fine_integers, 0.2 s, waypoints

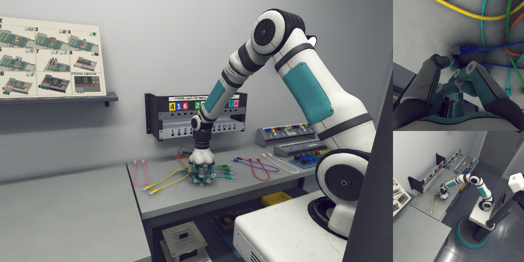R 547 101 869, -7 2 -100, -20 -98 0, 8, tips 0 -10 141, -15 4 115, 7 13 133, -7 10 137, 20 7 90. Base. Camera -142 447 1308, 87 -40 -27, -41 -91 2
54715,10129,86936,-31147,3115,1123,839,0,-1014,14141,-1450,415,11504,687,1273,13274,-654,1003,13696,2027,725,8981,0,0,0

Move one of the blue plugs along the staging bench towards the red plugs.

54052,9736,87384,-31161,3131,1404,0,0,980,12636,-1891,598,10721,605,878,13187,-54,100,13092,1987,606,9289,-3,9,2
